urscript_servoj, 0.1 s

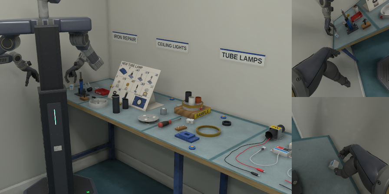R joints 34 48 -54 51 69 -64 -62, 598 -200 73, 0 0 -100, 53 85 0, 40, tips 15 19 124, 23 74 125, 6 75 125, -10 40 66, -21 39 60. L joints 72 60 -116 126 42 -53 15, 340 101 159, 0 0 -100, -65 76 0, 96, tips 15 12 123, 21 -106 124, 4 -106 125, -13 -107 122, -28 -104 102. Torso joints 679. Base. Camera -2256 126 858, 90 -30 -31, -32 -95 0
servoj([0.5887, 0.8381, -0.9392, 0.8835, 1.2088, -1.1227, -1.0770]) # right
rq_move(149) # right
set_thumb([0.015, 0.019, 0.124]) # right
set_index([0.023, 0.074, 0.125]) # right
set_middle([0.006, 0.075, 0.125]) # right
set_ring([-0.010, 0.040, 0.066]) # right
set_little([-0.021, 0.039, 0.060]) # right
servoj([1.2577, 1.0548, -2.0257, 2.1999, 0.7403, -0.9194, 0.2566]) # left
rq_move(0) # left
set_thumb([0.015, 0.012, 0.123]) # left
set_index([0.021, -0.106, 0.124]) # left
set_middle([0.004, -0.106, 0.125]) # left
set_ring([-0.013, -0.107, 0.122]) # left
set_little([-0.028, -0.104, 0.102]) # left
set_torso([0.679])
set_base([0.000, 0.000, 0.0000])

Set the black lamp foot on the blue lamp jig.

servoj([0.5544, 0.8317, -0.9227, 0.8008, 1.2309, -1.0929, -1.1551]) # right
set_ring([-0.010, 0.041, 0.067]) # right
set_base([0.000, 0.000, -0.0001])
